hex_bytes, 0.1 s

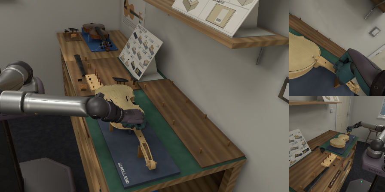R 22 655 822, 26 94 20, 87 -32 36, 0, tips 21 44 81, 17 48 124, 6 44 74, -10 40 66, -22 39 60. Base. Camera 775, 4 52 86, 100 -8 0

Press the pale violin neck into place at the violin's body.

8017F981E800800800FFF800800800800800800800800800800800800800800800800800800
